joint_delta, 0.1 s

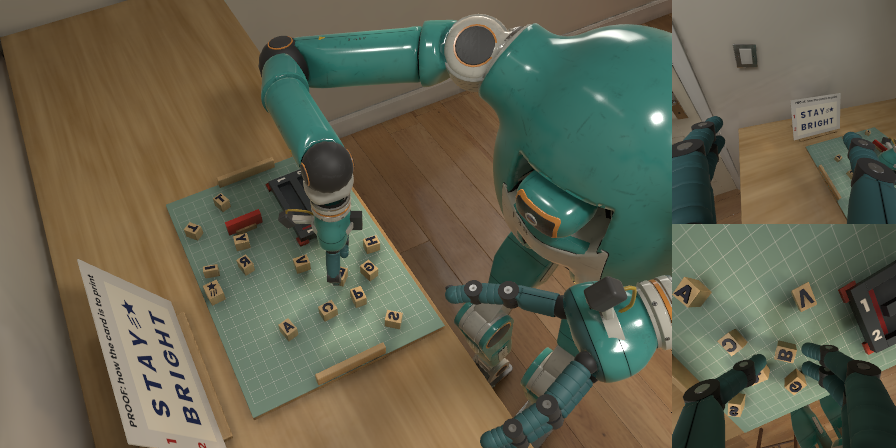R joints 75 70 -46 125 87 -97 -156, 410 -214 60, 0 1 -100, -69 -72 -1, 38, tips 0 -28 145, 12 27 147, -12 27 147. L joints 79 76 -14 130 -109 66 -50, 519 135 382, 77 -54 -35, -58 -82 0, 126, tips 0 75 145, 12 -74 147, -12 -74 147. Torso joints 418. Base. Camera 760 251 904, -38 -49 -78, -75 66 -5

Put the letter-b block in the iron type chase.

R489497494500486509498491t500505500i500495500m500495500
